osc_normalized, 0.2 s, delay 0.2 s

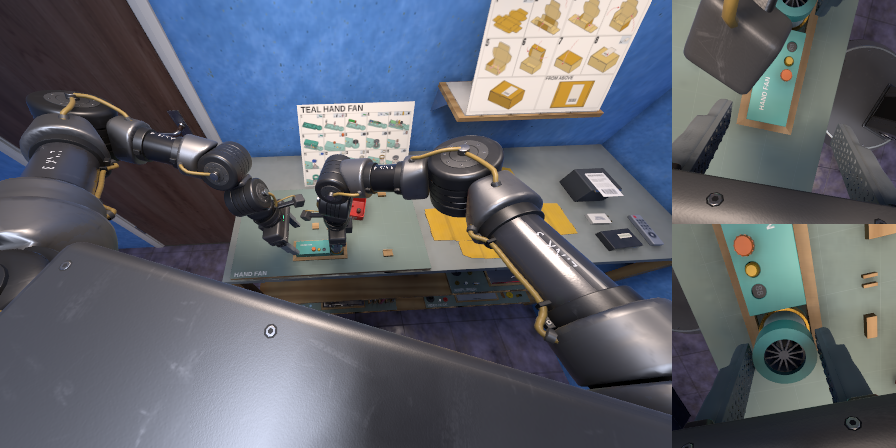R 428 104 77, 0 0 -100, 94 33 0, 49. L 378 215 138, 11 -32 -94, -95 -32 0, 80. Base. Head 15 59. Camera 115 18 723, 50 14 -86, 27 -96 0

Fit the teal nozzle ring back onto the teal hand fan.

[0.005, -0.003, 0.083, 0.000, 0.000, 0.000, -0.09, 0.000, 0.000, 0.000, 0.000, 0.000, 0.000, -0.45, 0.000, 0.000, 0.000, 0.000, 0.000]
